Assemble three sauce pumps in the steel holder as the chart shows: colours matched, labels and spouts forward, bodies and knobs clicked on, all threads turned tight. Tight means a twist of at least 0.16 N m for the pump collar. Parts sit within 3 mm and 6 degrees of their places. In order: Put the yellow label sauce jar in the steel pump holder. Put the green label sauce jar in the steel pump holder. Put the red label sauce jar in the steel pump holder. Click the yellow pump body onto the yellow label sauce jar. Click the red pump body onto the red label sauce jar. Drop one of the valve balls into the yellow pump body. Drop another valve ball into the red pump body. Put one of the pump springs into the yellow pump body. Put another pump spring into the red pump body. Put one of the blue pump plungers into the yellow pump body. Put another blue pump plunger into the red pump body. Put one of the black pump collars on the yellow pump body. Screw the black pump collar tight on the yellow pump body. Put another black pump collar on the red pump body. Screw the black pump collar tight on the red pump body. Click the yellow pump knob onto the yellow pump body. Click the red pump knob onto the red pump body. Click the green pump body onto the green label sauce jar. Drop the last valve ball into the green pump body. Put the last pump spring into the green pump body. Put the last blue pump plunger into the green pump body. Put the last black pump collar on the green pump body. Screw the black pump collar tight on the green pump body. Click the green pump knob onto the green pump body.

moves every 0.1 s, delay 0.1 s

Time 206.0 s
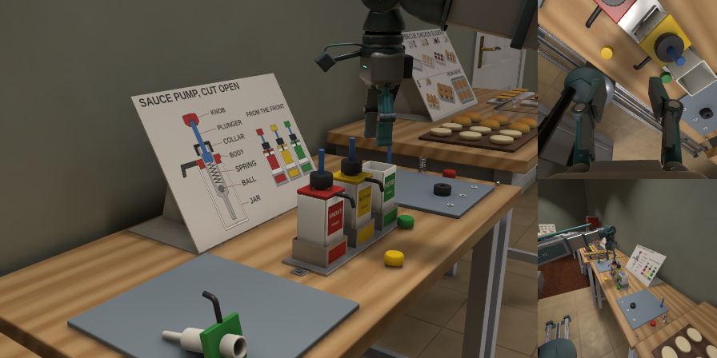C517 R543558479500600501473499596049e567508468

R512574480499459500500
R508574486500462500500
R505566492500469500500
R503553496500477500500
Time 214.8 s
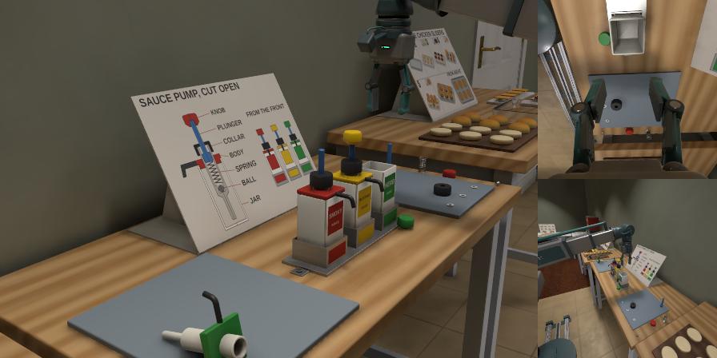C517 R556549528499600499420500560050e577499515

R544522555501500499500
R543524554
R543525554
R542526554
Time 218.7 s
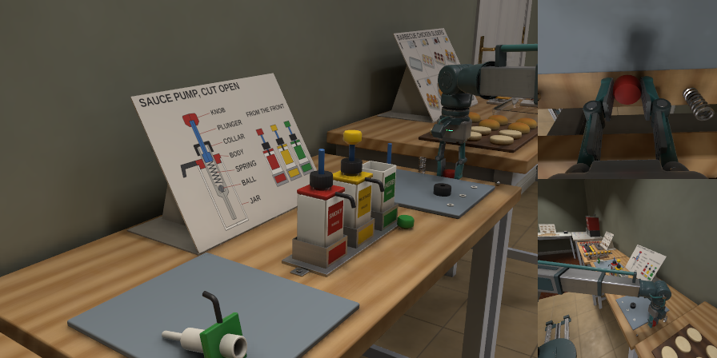C517 R606602593500600501420500559030e616543570

R486451483
R477447471
R468449460
R463454453
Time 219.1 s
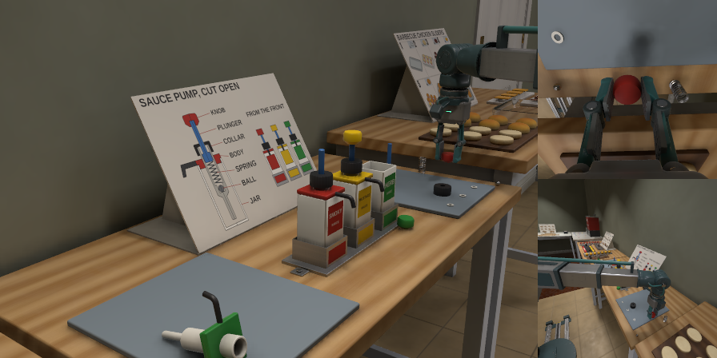C517 R601585586500600501420499559030e611526561

R460460449
R458464447
R457468446
R456470445
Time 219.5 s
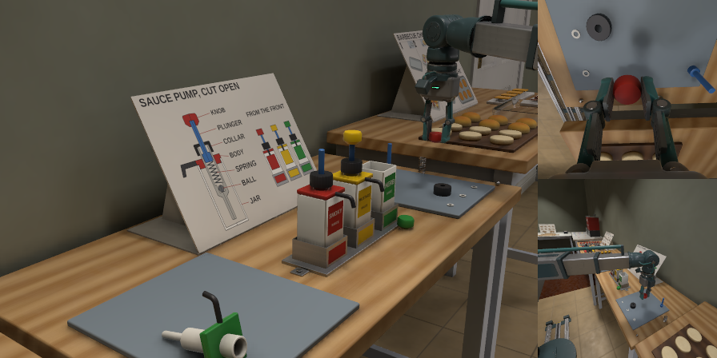C517 R587570568500600501420499559030e599514544

R456473444
R455474444
R455476444
R455477443
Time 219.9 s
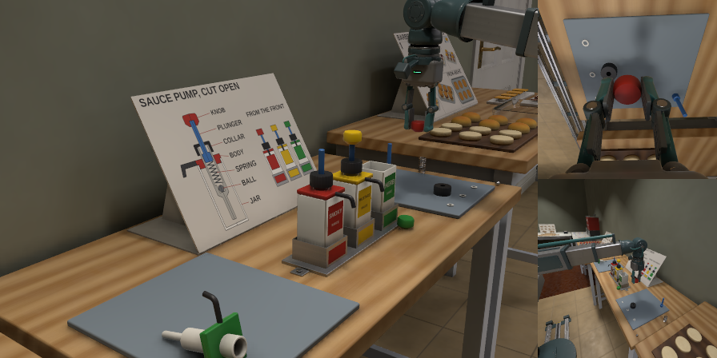C517 R571560548500600501420499559030e586506526

R455479443
R455480442
R454481442
R454482442
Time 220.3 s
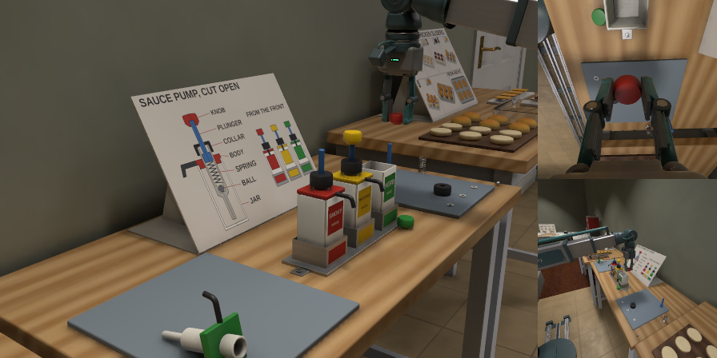C517 R555552527500600501420500559030e572500508

R454483442
R454485442
R453486442
R453487441
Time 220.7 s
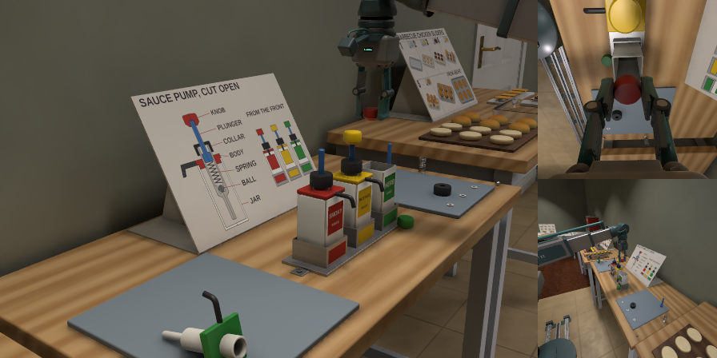C517 R538546505500600501420499559030e558495491

R453488441
R455491443
R462498452
R471504463
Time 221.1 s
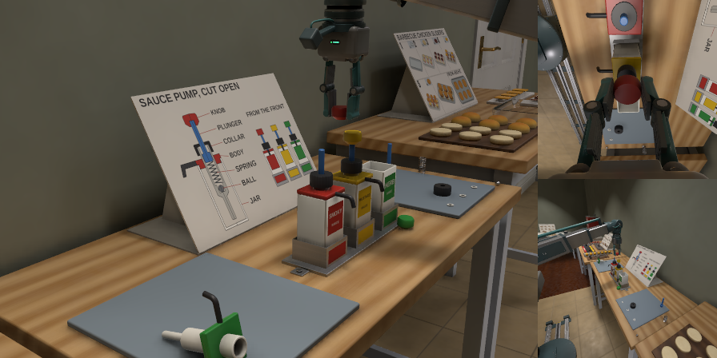C517 R522542484500600501420499559030e543492474

R483505479
R493503491
hold
hold
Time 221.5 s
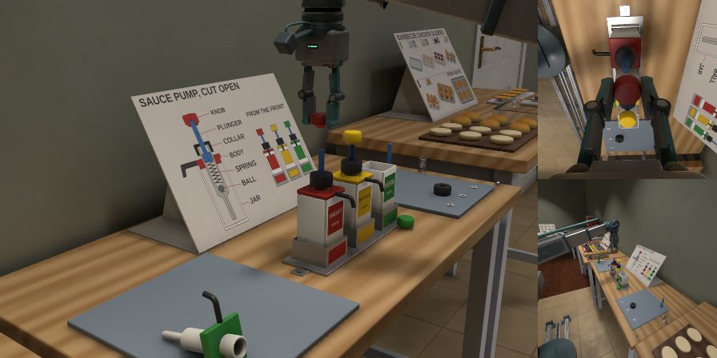C517 R516544477500600501420500559030e540493469

hold
R501511500500501500500
R502521500
R502524500
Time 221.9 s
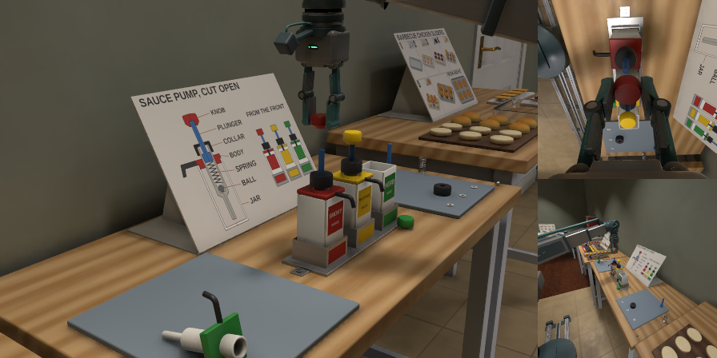C517 R517546477500600501420500560030e540496469

R501519500
R501514500
R500511500
R500507500
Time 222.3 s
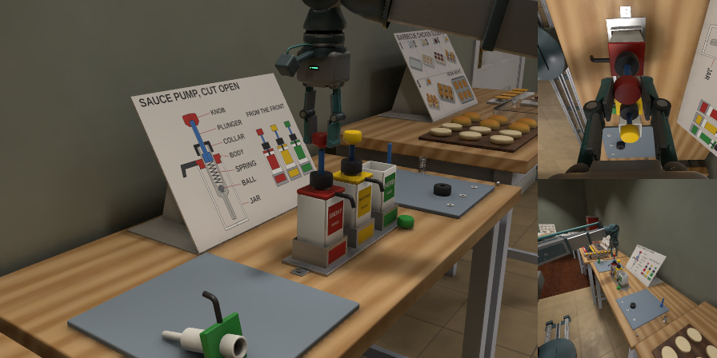C517 R517553477500600501420500560030e541501469

hold
hold
hold
R500506500
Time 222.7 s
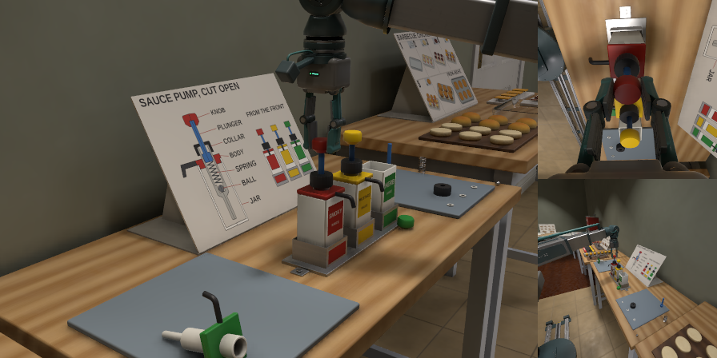C517 R517554477500600501420499560030e541502469

R500511500
R500512500
R500511500
hold
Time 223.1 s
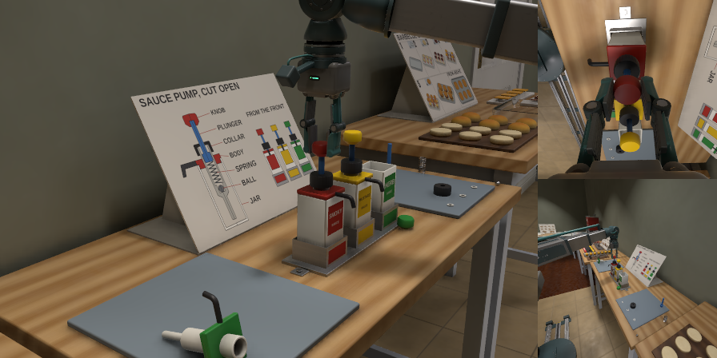C517 R517556477499600501420499560030e541503469

R500509500
R500501500
R500494500
R499489500
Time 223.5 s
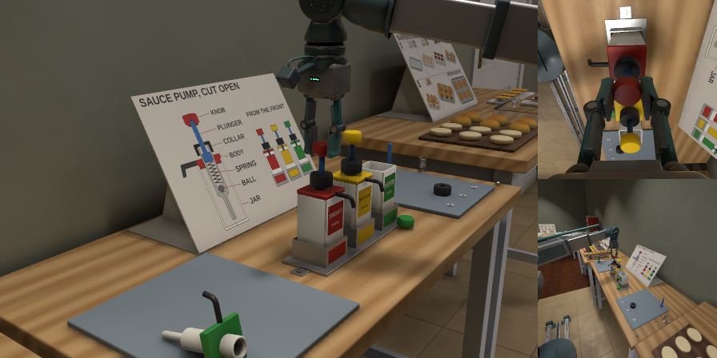C517 R517556477500600501420499560030e541503469

R500484500
R500487500
R500491500
hold
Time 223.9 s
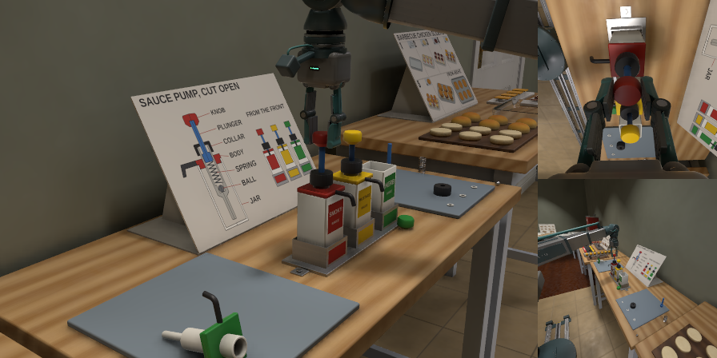C517 R517552477500600501420500560030e541500469

R500497500
hold
hold
R500506500
R500512500
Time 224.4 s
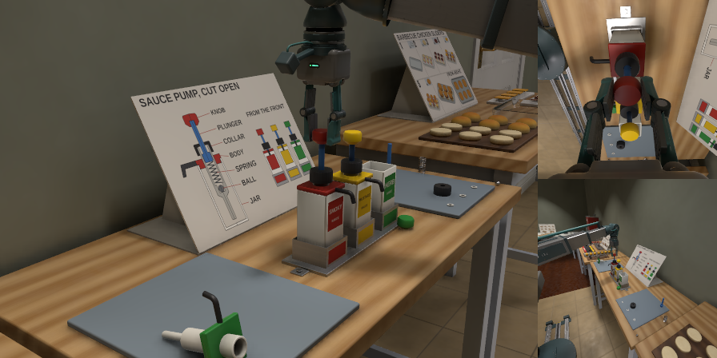C517 R517551477500600501420500560030e541499469

R500514500
R500511500500500500516
hold
hold
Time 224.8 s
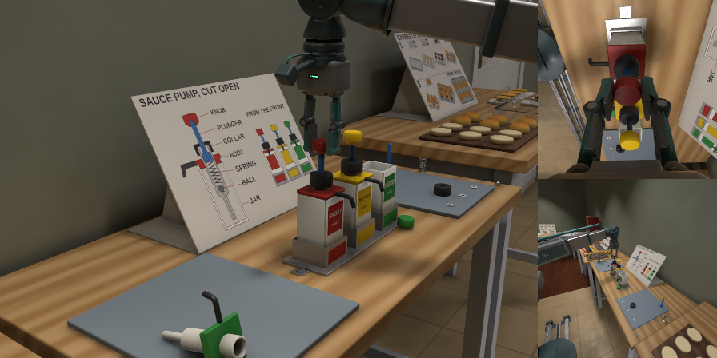C517 R517555477500600501420500560037e541503469

hold
hold
hold
R500485499501493501500
R499470497502484502500
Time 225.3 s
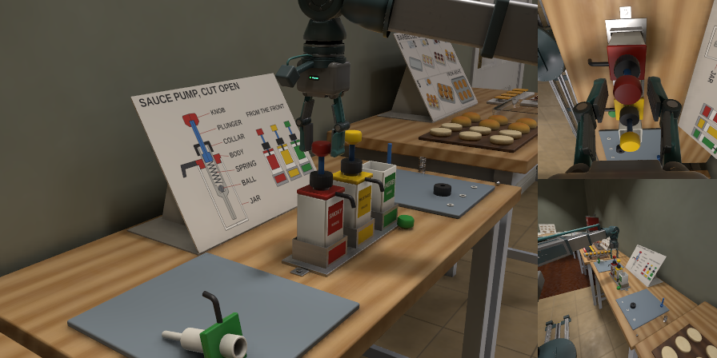C517 R517555477500600501420500560046e541502469

R496459489504470503500
R492459480506459504504
R488467469508453505500
R486477462510450504500
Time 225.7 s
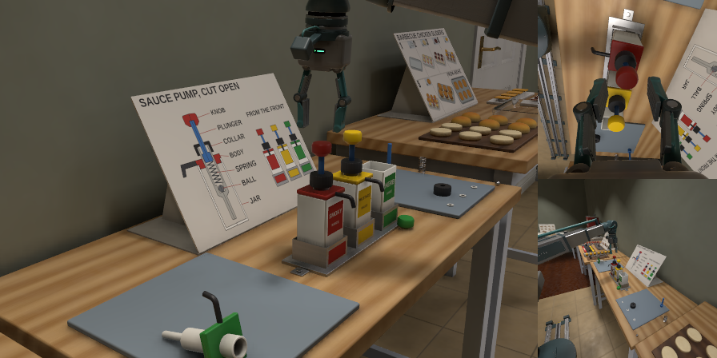C517 R515541472495600505403493525047e542490461

R485489458511450503500
R485497457512450502500
R486502458513451502500
R487505459514451501500
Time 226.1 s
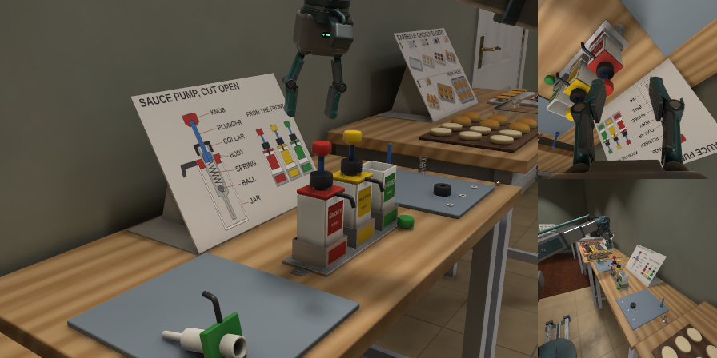C517 R510537457485598512408491463050e543489444

R488508460515451500500
R488511461516451499500
R489513462518452498500
R490514462519452497500
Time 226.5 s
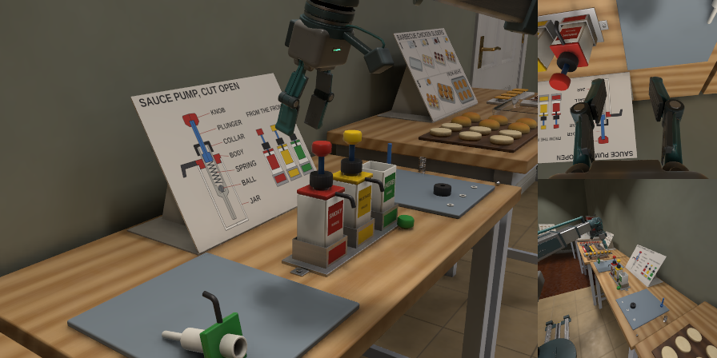C517 R506540445477595518439500420050e544492433

R491515463520453496500
R492516464521454495500
R493517465522454495500
R493518465523455494500
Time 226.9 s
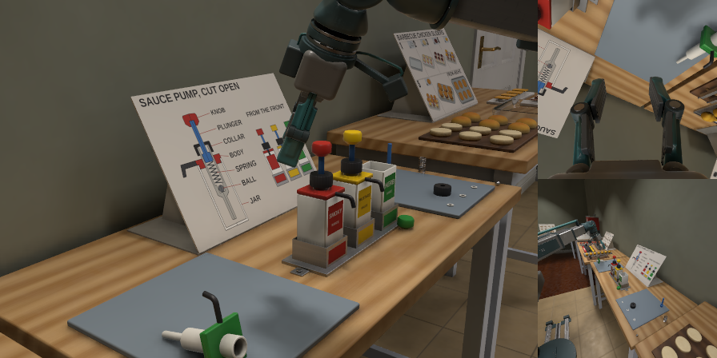C517 R503546430467591526501528404050e547501415

R494519465524455493500
R494520465525456492500
R495522465527457491500
R495523466528458491500
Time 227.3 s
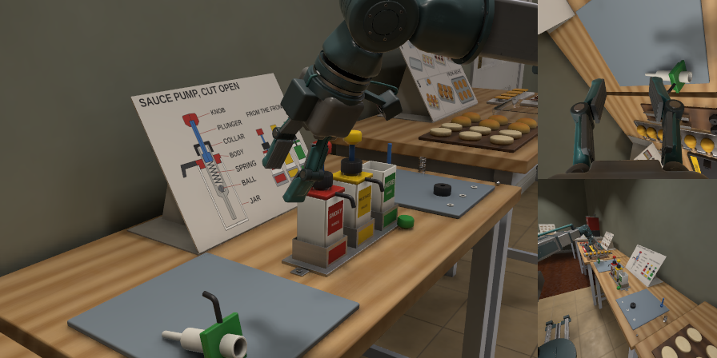C517 R501553417458585532552551432050e549510401

R496524466528459490500
R496526467529460489500
R496528468530461488500
R495530468531461487500
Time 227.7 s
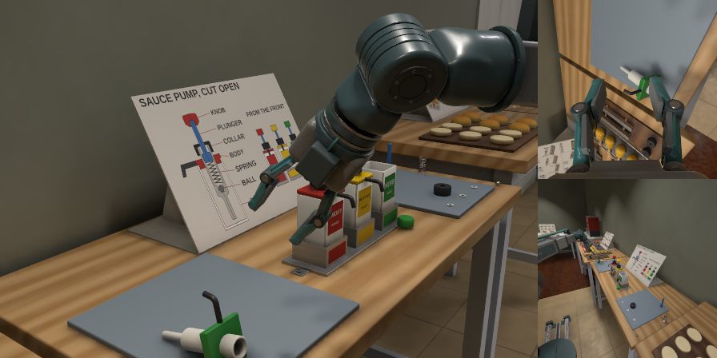C517 R499562405450578538581558487050e552521388

R495533469532462487500
R494536471533463486500
R493540475534465486500
R490543480534466485500
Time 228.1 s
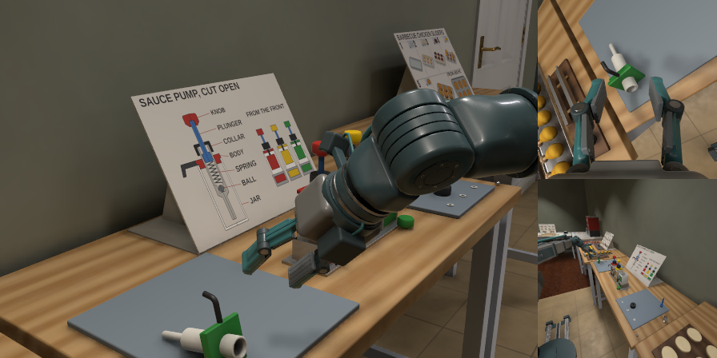C517 R497574394443570543580537546050e553536377

R489542489530471487500
R490536496524477489500
R493523500515487493500
hold
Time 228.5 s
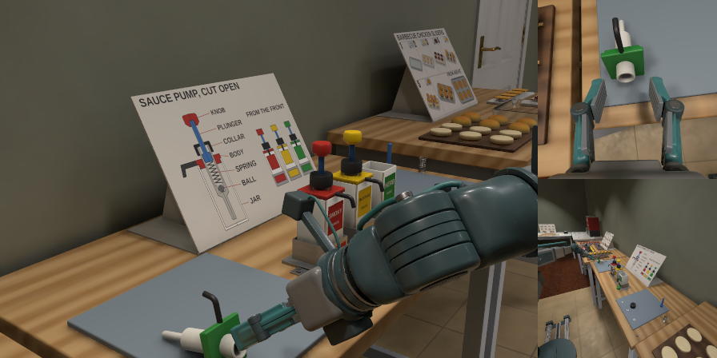C517 R494587390438563547564506577050e552548373

hold
hold
R495505504499500500500
R490510508
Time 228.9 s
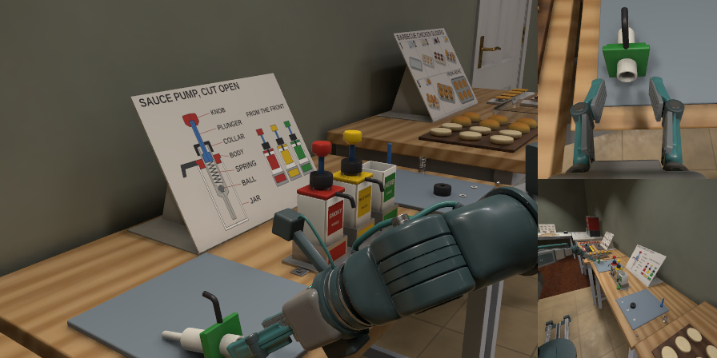C517 R493590390437562547560499580050e551551373

R487513510
R488512509
R491509506
R494506504
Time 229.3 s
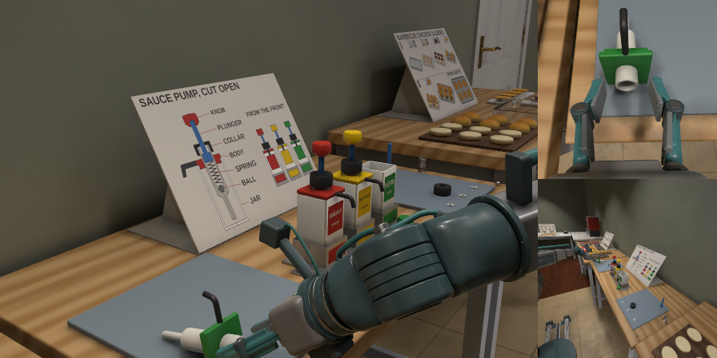C517 R489594393437562547560500580050e547554376

R497503503
hold
hold
R500500500500500501460
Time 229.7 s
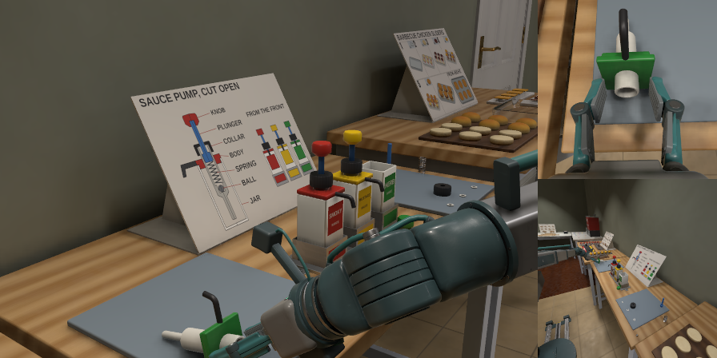C517 R488595394437562547560500580050e547555376

R500500499500500501460
R500500499500500500460
R500500500500500500460
R500500500500500500461
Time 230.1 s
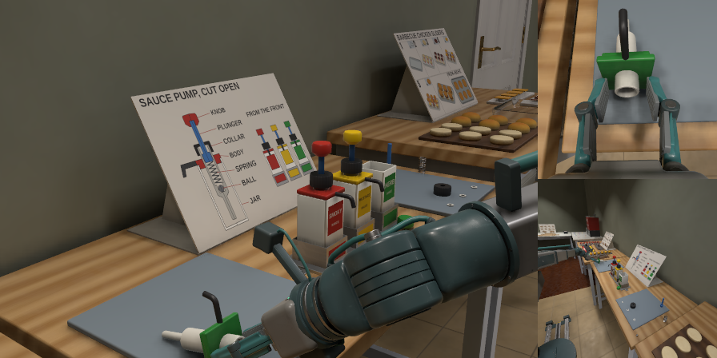C517 R488595394437562547560500580032e547555376

hold
R500500500
hold
hold
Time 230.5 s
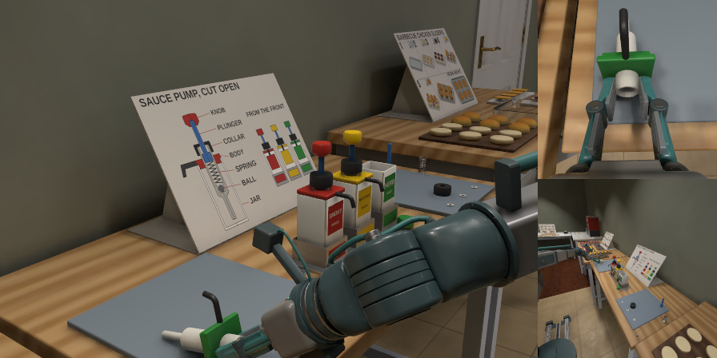C517 R488595394437562547560500580026e547555376

hold
R501485502497502501500
R503468504493506503500
R512451513486512507500
R522444522481517510500
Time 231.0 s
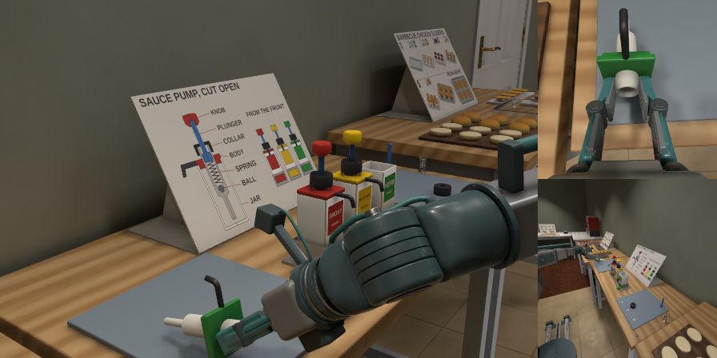C517 R489586396438564546565509576026e548546378

R531444531477522512500
R536448538475524512500
R539454543474527513500
R541458546474528513500
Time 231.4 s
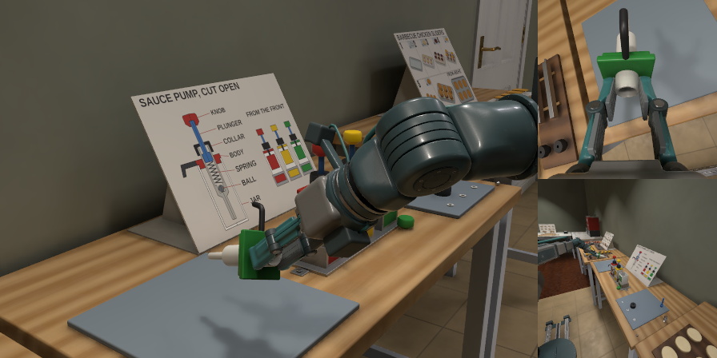C517 R501567409441569543579539547026e559528391

R542462548473530513500
R542464550473531513500
R540466552473532513500
R539468554473533513500
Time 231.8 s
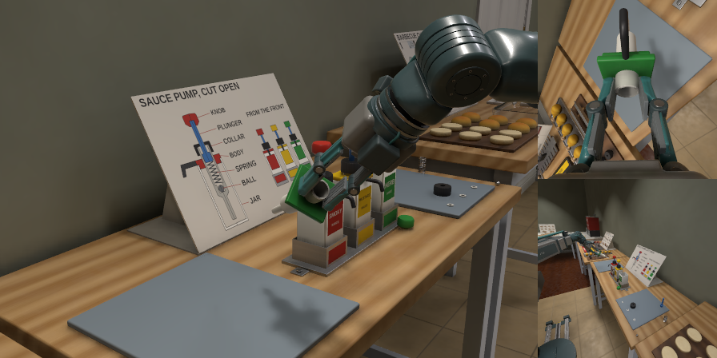C517 R516553427446574539580560498026e571514408

R538470556473534512500
R537472558474535512500
R535473560475536511500
R532474562475537511500
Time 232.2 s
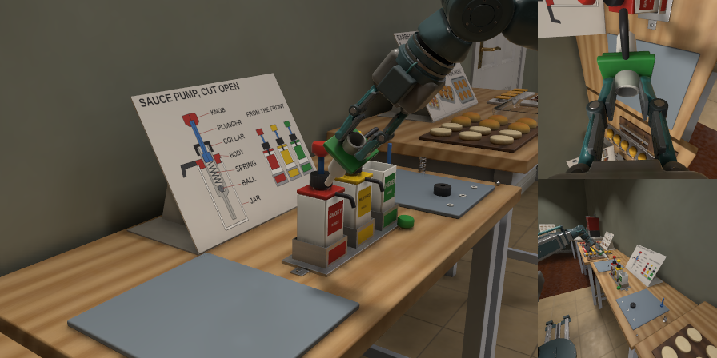C517 R529543447451579536559561447026e581504427

R529476564475537510500
R527478566476537510500
R525480568478537509500
R522483569479537508500
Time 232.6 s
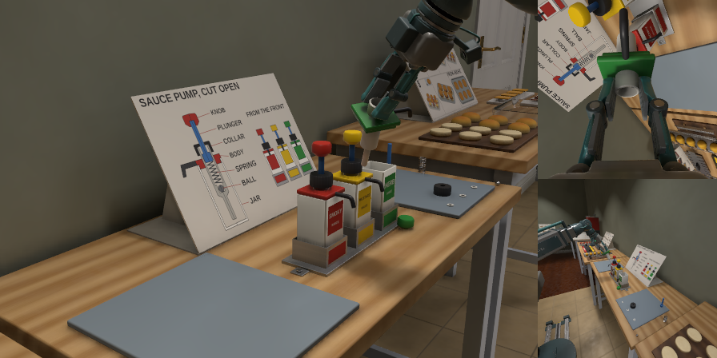C517 R539535471456584531519543411026e587495447

R518486571480536508500
R515490572481535507500
R513496573482534507500
R510504572483533506500
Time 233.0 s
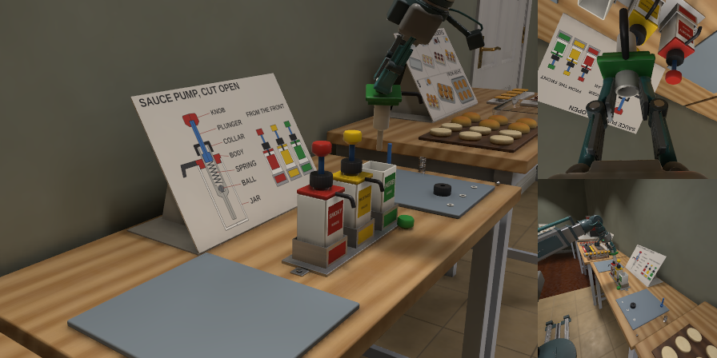C517 R545531497462588527475518405026e587489471

R507518564485531505500
R505532551488527504500
R503544531492519502500
R502550514496511501500
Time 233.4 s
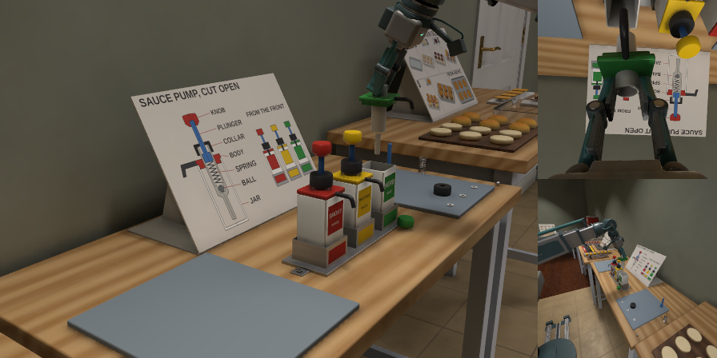C517 R546540516466591525443501418026e586496489

R501553503
R501552499
R500543499
R500532499
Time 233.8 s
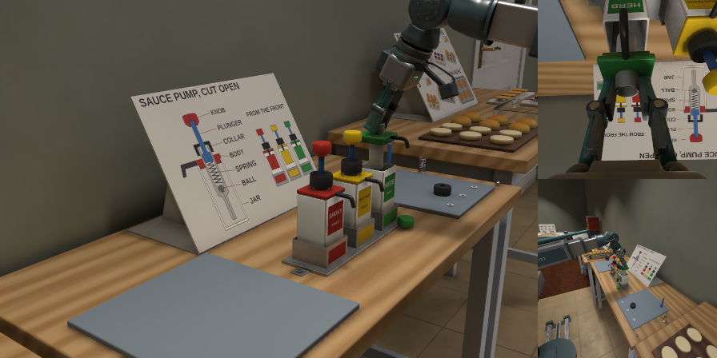C517 R547557517467591525440500420026e586508489

R500518499
hold
hold
R500500500
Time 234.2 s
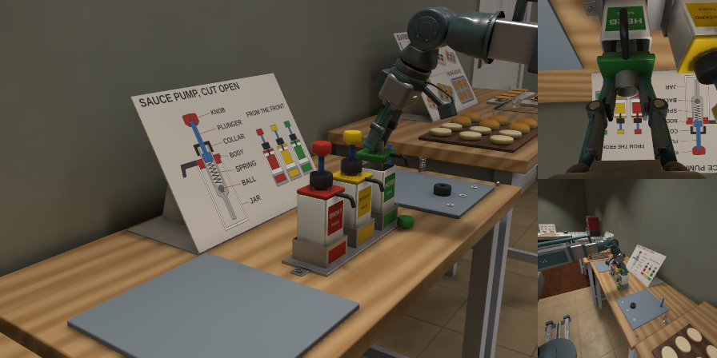C517 R547563517467591525440500420026e586515489

hold
R500501500
R501505499
R502510499
R501514499
R501515500
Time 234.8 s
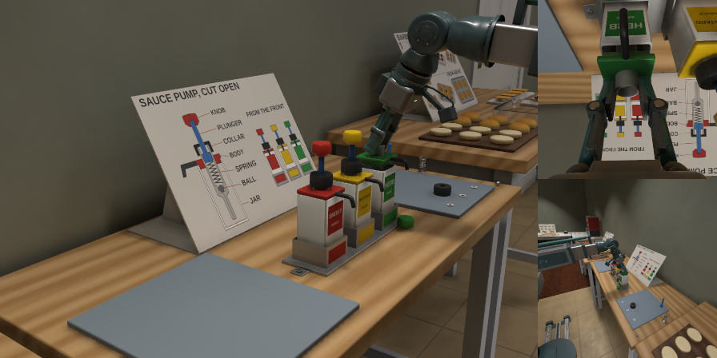C517 R547566517467591525440500420026e586516489

R500514500
R500512500
R500512500
R500513500
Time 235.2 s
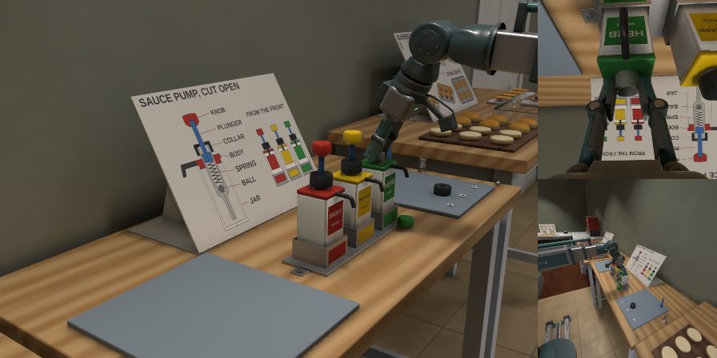C517 R547569517466590526440500420026e587520488

hold
R500509500
R500504500
R500498500
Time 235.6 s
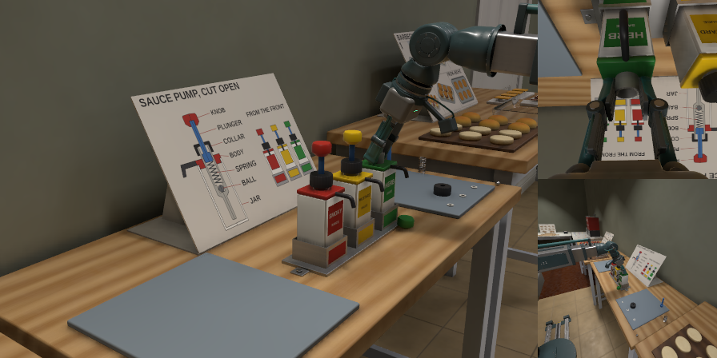C517 R547569517466590526440500420026e587520488

R500495500
R500493500
hold
R500497500
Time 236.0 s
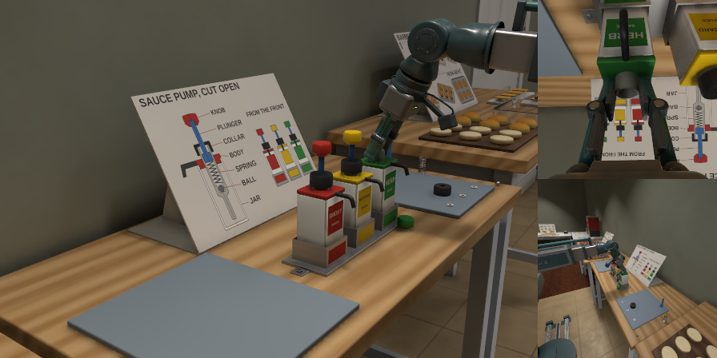C517 R547568517467591525440500420026e586518488

hold
R500499500
hold
R500500500
R500503500
R500506500500499501519
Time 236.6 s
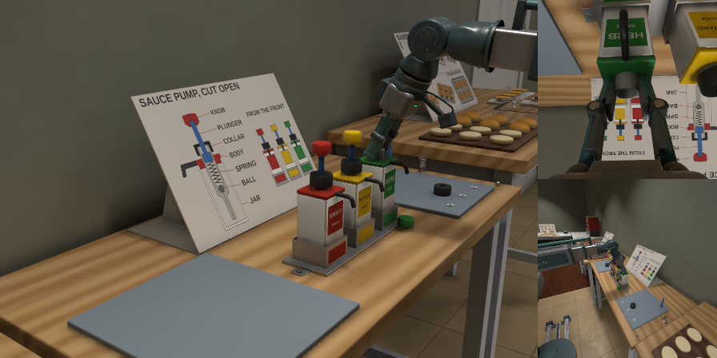C517 R547567517467591525440500420026e586518488

hold
R500503500500500500500
hold
hold
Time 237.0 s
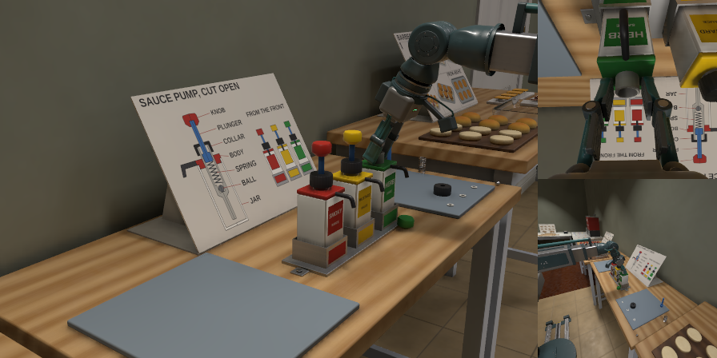C517 R547569517466591525441500420044e587519489

hold
hold
hold
R506486496
R513472493500499500500
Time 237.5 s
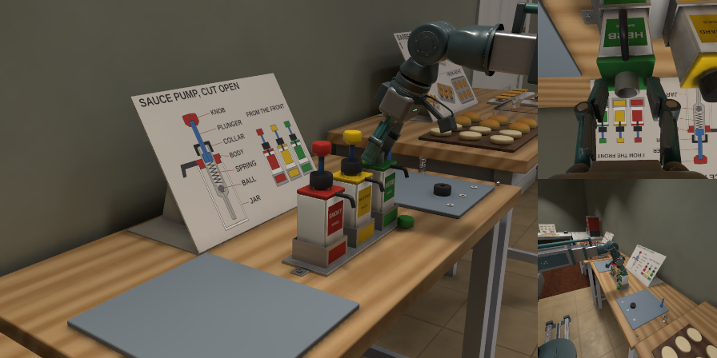C517 R547568517467591525440500420045e587519488

R525465498501496497500
R536469507501492493500
R548483523501488489500
R556496535502485486485
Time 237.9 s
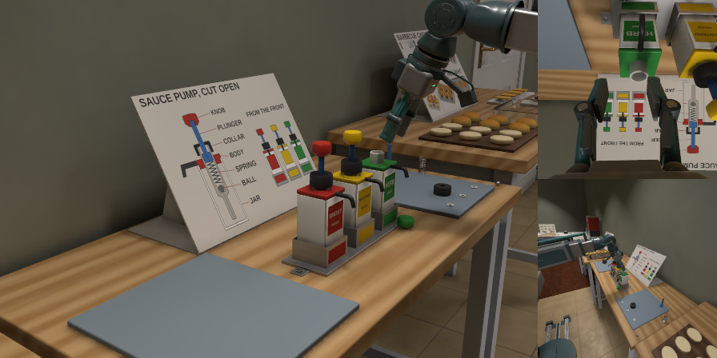C517 R559557519471593523448505415045e595509490

R560507543502483485500
R560514545501482484500
R559520546500481483500
R558523547500480483500
